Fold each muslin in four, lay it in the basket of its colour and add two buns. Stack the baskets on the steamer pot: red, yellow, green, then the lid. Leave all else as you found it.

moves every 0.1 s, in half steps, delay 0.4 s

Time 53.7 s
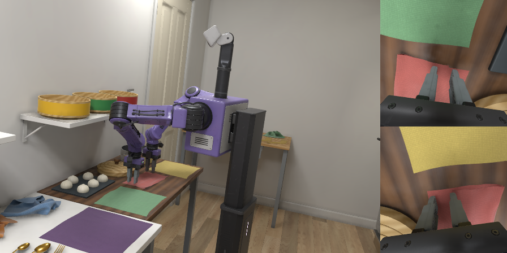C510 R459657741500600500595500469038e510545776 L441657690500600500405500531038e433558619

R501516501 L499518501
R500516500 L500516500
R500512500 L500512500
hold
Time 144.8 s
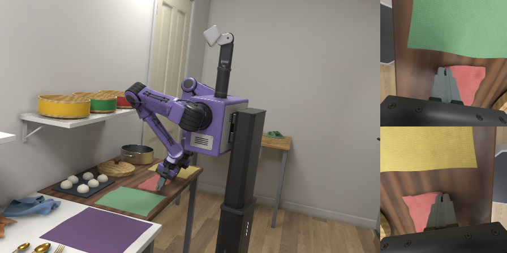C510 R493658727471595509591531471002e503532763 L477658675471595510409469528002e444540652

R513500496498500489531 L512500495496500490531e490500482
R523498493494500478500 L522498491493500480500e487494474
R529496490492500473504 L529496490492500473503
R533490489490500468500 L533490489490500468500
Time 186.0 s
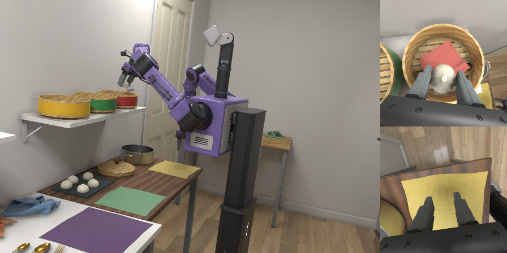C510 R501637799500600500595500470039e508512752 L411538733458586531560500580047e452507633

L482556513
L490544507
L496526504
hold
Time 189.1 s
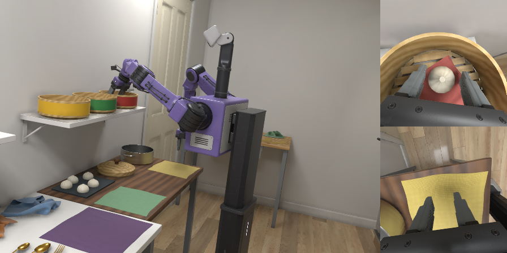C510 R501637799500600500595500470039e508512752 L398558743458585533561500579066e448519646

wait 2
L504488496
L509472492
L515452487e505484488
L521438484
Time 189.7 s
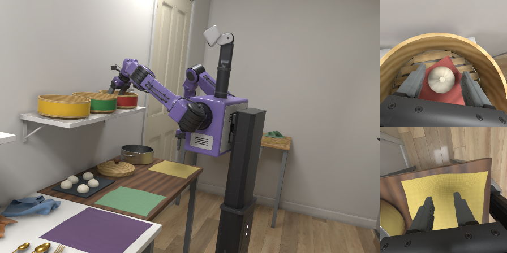C510 R501637799500600500595500470039e508512752 L398558743458585532561500579069e449519646

L528434477
L537438469
L555450453500496500500
L573462437500494500500
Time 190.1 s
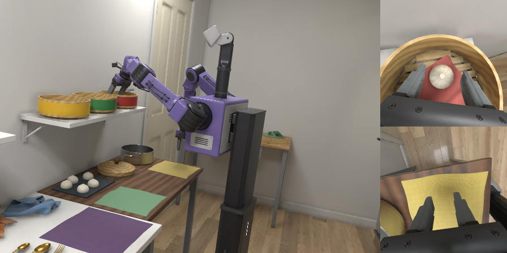C510 R501637799500600500595500470039e508512752 L400553741458585533561500579069e449518645

L589476423500492500500e512452411
L598490415500490500500e513456407
L601498409497490500500e520460409
L601502409497490500500e527462414
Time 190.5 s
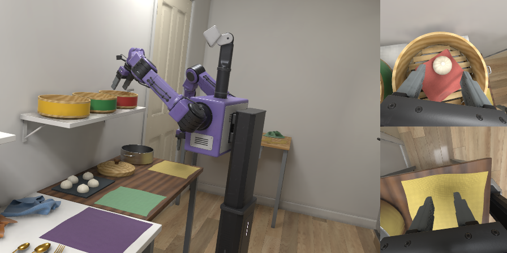C510 R501637799500600500595500470039e508512752 L407543736457584532560500580069e451512639

L603504411497490500500e534466418
L601508412499490499500e535472423
L595526414499488499500e534478430
L581550419499488499500e526488439
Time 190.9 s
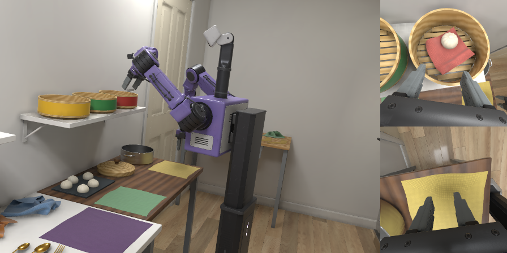C510 R501637799500600500595500470039e508512752 L424540721455584530556500583069e454503623

L556584436499488501500e512498460
L529610455499490501500e497508481
L509630471499490501500e483512502
L500634479499490501500e476514516
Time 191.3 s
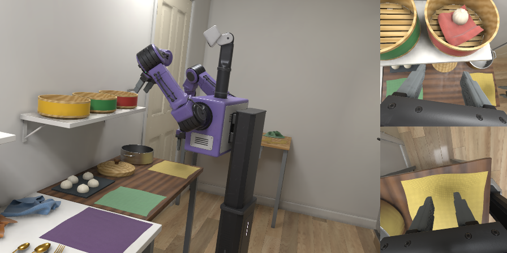C510 R501637799500600500595500470039e508512752 L441542706452584527550500586069e459498609

L497634481500490503500e473516527
L498632480501492501500
L498632480501492501500
L498632480501492501500e472522555
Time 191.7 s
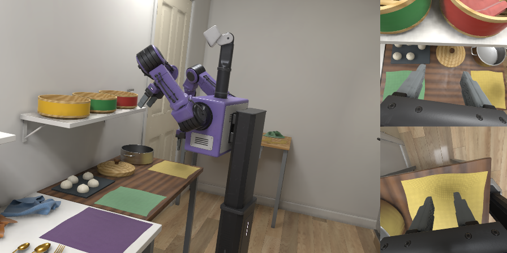C510 R501636799500600500595500470039e508512752 L447561698449583524545501589069e460499604

L497632481500492503500e470528565
L494630481500492503500e465538569
L484628482501492504500e462548566
L470622481503492503500e462558556
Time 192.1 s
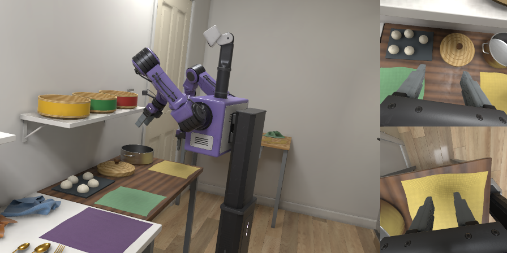C510 R501637799500600500595500470039e508512752 L446585695447582521540502592069e455502609

L449608482503494503500e460564533
L429590483504496504500e460564506
L412572485503498506500e464558490
L402560486503498506503e470554481
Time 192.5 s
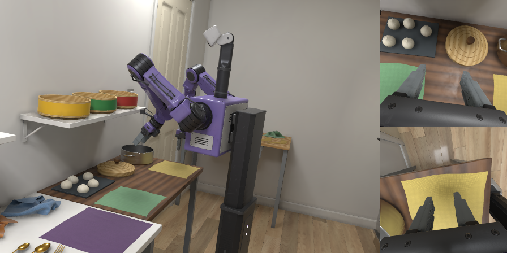C510 R501637799500600500595500470039e508512752 L444608692445581519535502594069e449508621

L396554489503498506500e474550477
L396552489504498507500e477550480
L394552490504498507500e478550482
L393552489504498507500
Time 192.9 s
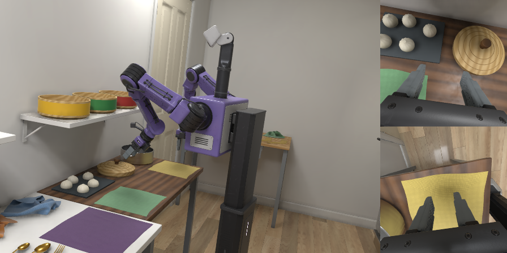C510 R501637799500600500595500470039e508512752 L432624689442579519532501595070e443519625

L393552489
L396550489503500506500
L411540491503500506500
L432530494
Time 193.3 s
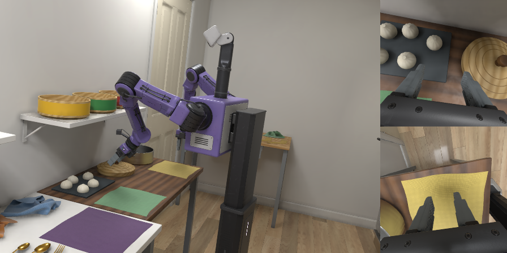C510 R501637799500600500595500470039e508512752 L412635687439577519531501595072e437530621

L459516496
hold
hold
hold
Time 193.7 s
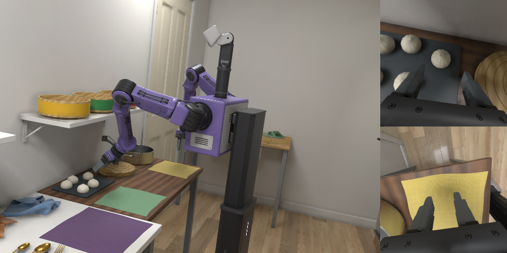C510 R501637799500600500595500470039e508512752 L397642685437575520531500595072e436535621

hold
hold
Le495518480
L501500501e492536459
Le490556441
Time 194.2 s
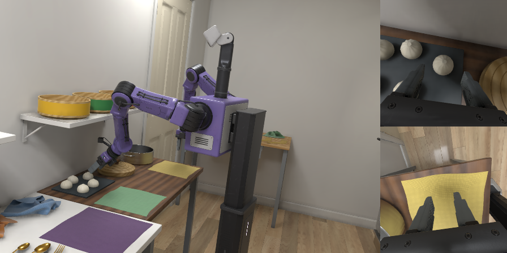C510 R501637799500600500595500470039e508512752 L393644685436574520531500595072e435538621

Le493562439
Le498562440
Re500502500 L499500499501500501500e501556450
Le502536469
hold
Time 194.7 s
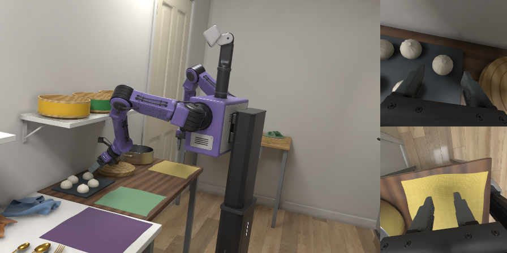C510 R501637799500600500595500470039e508512752 L394644685436574520530500595072e434543616

hold
hold
L494506503
L486516505500500500497
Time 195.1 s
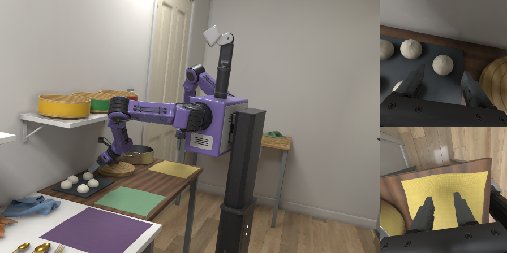C510 R501637799500600500595500470039e508512752 L393644685436574520530500595072e434552607

L475528509
L467536511
L463542512
L463542512500500500497
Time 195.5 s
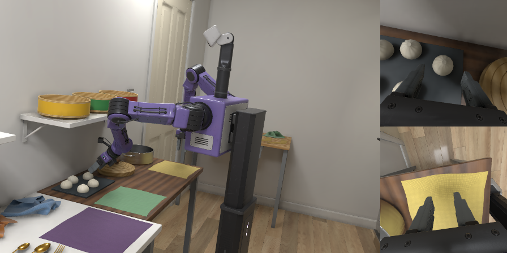C510 R501637799500600500595500470039e508512752 L393644685436574520530500595072e434553607

L470536511500500500496
L477526507
L487514504
hold
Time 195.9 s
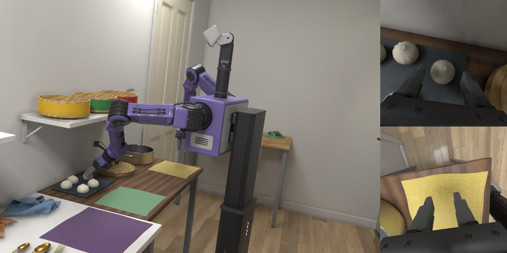C510 R501637799500600500595500470039e508512752 L387651687436574520530500595066e434556611

hold
hold
L500500500500500500497
L500500500500500500496
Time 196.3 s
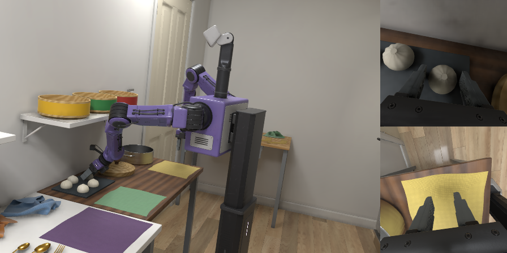C510 R501637799500600500595500470039e508512752 L383655688436574520530500595065e434559616

hold
L500500500500500500497
hold
L500500500500500500497
hold
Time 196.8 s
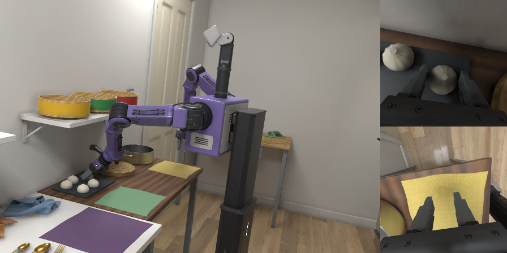C510 R501637799500600500595500470039e508512752 L383655688436574520530500595061e434559616

L500500500500500500497
hold
hold
hold
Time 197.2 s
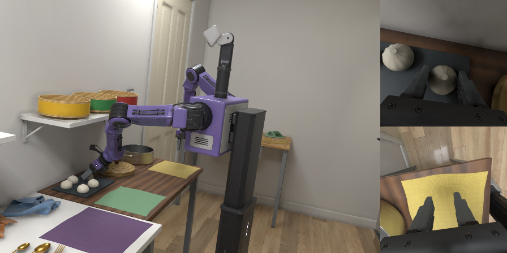C510 R501637799500600500595500470039e508512752 L383655688436574520530500595055e434559616

hold
L509492498
L519482494500500500497e500492482
L533468489500500500496e500484467
L542458487500500500509
L547452487500500500497
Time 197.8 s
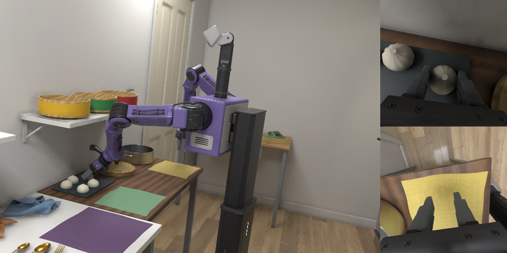C510 R501637799500600500595500470039e508512752 L383655688436574520530500595052e434559616

L552452489
L560454492
L567452496500502497496
L581450503499502496509e504476480
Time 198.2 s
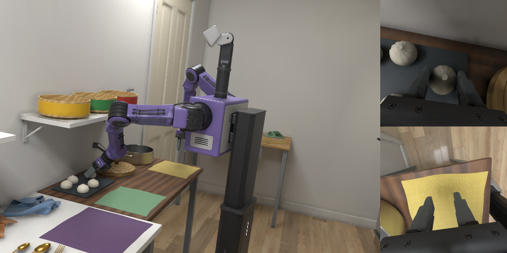C510 R501637799500600500595500470039e508512752 L388651687436574520530500595051e434557611

L593446508499504496497e504478486
L603446513497504494496
L607446514497506494509
L608448516497506494497
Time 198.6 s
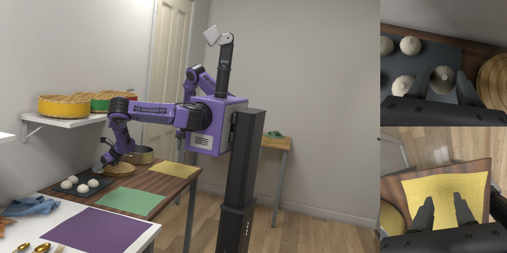C510 R501637799500600500595500470039e508512752 L398642685436574521531500595048e434551606

L607448517497506494500e500472521
L604446517497506494509e501472528
L601440517497506494500e502468533
L591424518496506496497e504454529
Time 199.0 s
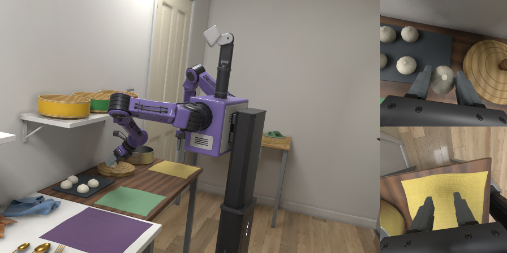C510 R501636799500600500595500470039e508512752 L415633687439576522533500594048e435547605

L577408520496506496509e509442522
L553390520497508497500e515434502
L533376519497508497500e522430488
L516368518497508497500e525432474
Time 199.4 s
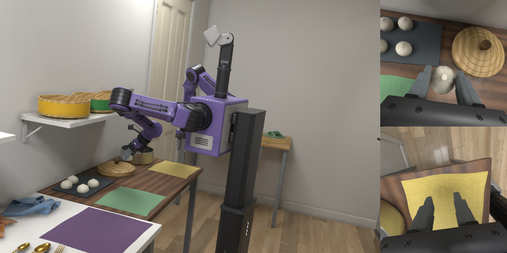C510 R501637799500600500595500470039e508512752 L433623690442578523537500593047e435541609

L510366518499508496500e528436472
L506364519499508496500e528442472
L506364519499508499500e530446476
L508364517499508499500e529450482
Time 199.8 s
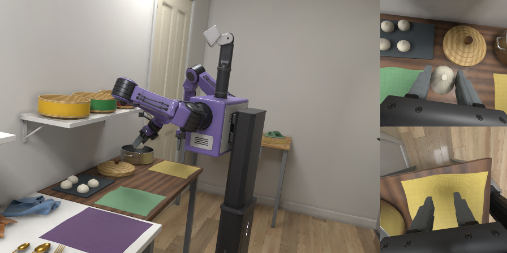C510 R501637799500600500595500470039e508512752 L444605693445580524541501591047e437531610

L508366517499508499500e529454487
L508364517499508499500e529456490
L506366519499508499500e528458499
L499370525497510497500e525462507
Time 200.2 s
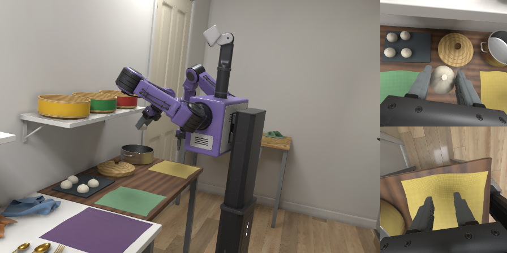C510 R501637799500600500595500470039e508512752 L445582696448581526545501589047e442520606

L485378535497510497500e519468521
L462406550500510497500e505484536
L440436565501508499500e493500549
L420468575503508500500e483516559
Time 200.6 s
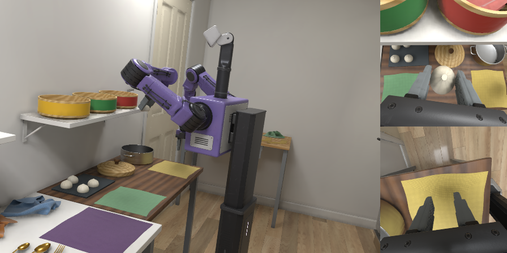C510 R501637799500600500595500470039e508512752 L446558699450582528550501587047e447512604

L411486577501506501500e480524564
L408496580501506501500e479528567
L409500579501506501500e482530570
L411506580504508502500e485532570
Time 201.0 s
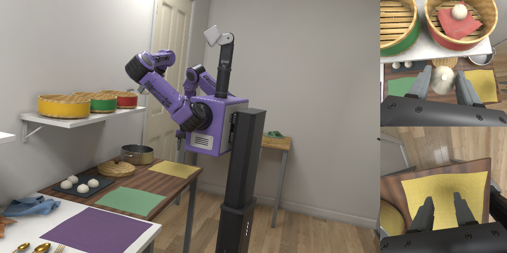C510 R502636799500600500595500470039e508512752 L442540706453583530555501584047e449508609

L415516576504508502500e488536567
L429532561e489536553
L447544542e488534540
L466558525
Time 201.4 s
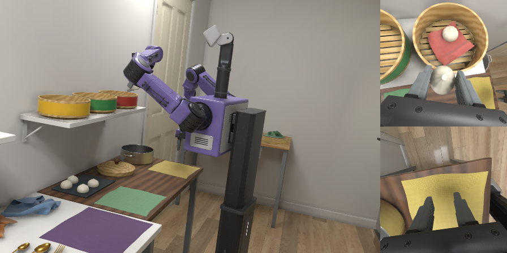C510 R501637799500600500595500470039e508512752 L426538720455584532558501581047e446513622

L481564515
L491558508
L496546504
L497526503
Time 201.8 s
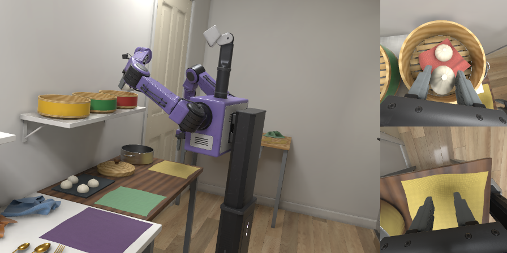C510 R501637799500600500595500470039e508512752 L413542731456583534561500579047e444518632

hold
hold
hold
L501506499
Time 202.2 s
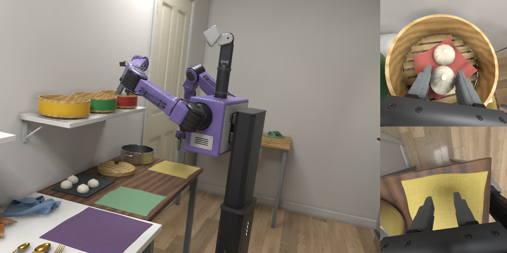C510 R501637799500600500595500470039e508512752 L410552734456583535561500579047e442522632

L500512500499500499500
L500522500
L500526500499500499500
L500526500499500499500e493516501
L500520500
